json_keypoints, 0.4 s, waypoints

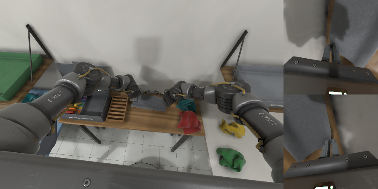R 636 -117 23, 50 0 -87, 86 -9 50, 8. L 651 99 25, 50 0 -87, -86 11 -49, 8. Base. Head 6 54. Camera 123 7 780, 58 6 -81, 10 -99 0
{"right": {"points": [576.5, -116.7, 127.2, 624.3, -115.4, 16.3, 648.1, -117.9, 30.0]}, "left": {"points": [591.3, 98.9, 128.7, 638.9, 100.1, 17.7, 662.7, 97.2, 31.3]}, "base": [0.0, 0.0, 0.000], "head": [0.100, 0.951]}

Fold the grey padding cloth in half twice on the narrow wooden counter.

{"right": {"points": [576.4, -117.0, 128.4, 620.9, -115.4, 15.6, 651.6, -118.6, 33.3]}, "left": {"points": [590.4, 98.9, 130.2, 635.1, 100.5, 17.5, 665.0, 96.8, 34.7]}}
